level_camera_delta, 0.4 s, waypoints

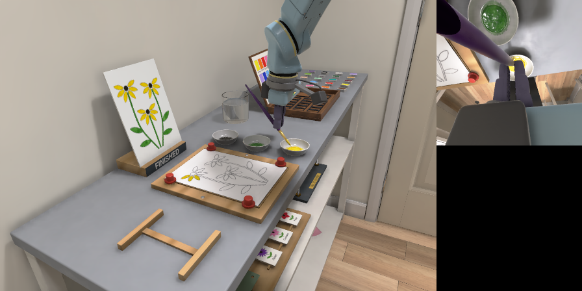R 128 283 692, -5 100 5, 51 -1 86, 7. Camera 355, -2 44 90, 100 5 0

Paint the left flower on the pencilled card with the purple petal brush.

R433476464500500500493
